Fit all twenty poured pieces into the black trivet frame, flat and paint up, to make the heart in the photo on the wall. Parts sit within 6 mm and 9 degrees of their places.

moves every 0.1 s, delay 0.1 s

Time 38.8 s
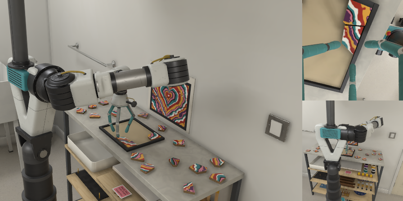C523 R474683589500600499406499465057t500465699i530518700m470517699e527581521

R478499512500567500500
R480499511500561500500e494503518
R485499508500546500500
R490499505500531500500
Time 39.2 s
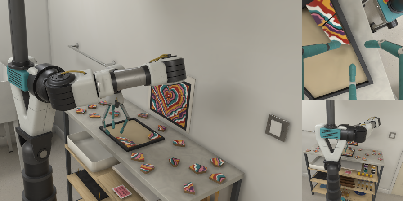C523 R468684593500600500407500536057t500465699i530518700m470517699e525583528

R494499502500517500500
hold
hold
hold
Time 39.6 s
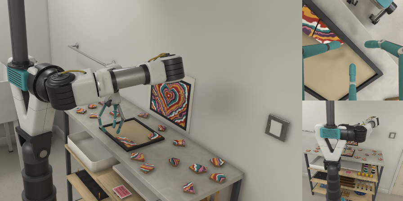C523 R466684595500600500420500560057t500465699i530518700m470517699e524583530

hold
hold
B501505500
B502515500
B504526500
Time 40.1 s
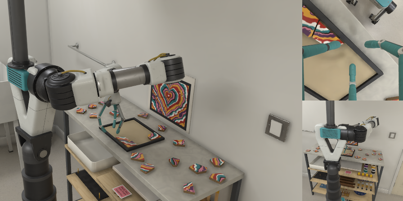C523 R465683595500600500421500561057t500465699i530518700m470517699e524583531

B506537500
B508546500
B509554499
R497499502 B510560499
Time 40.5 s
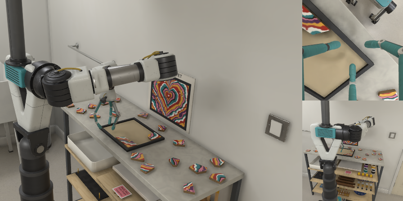C523 R457684606499600500421500561057t500465699i530518700m470517699e514583544

B511564500
B511567500
B511569500
B511569500
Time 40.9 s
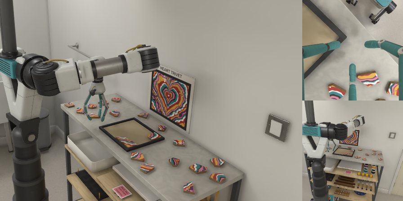C523 R440684628500600500421500561057t500465699i530518700m470517699e499583565

B511566500
B510562499
B509556499
B508549500
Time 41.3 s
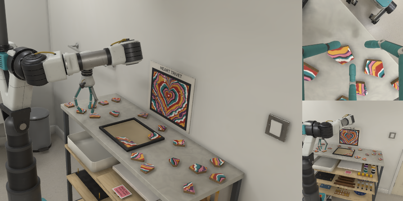C523 R423684651500600499421500561057t500465699i530518700m470517699e482583586

B507541500
B506531500
B504521500
B501510500
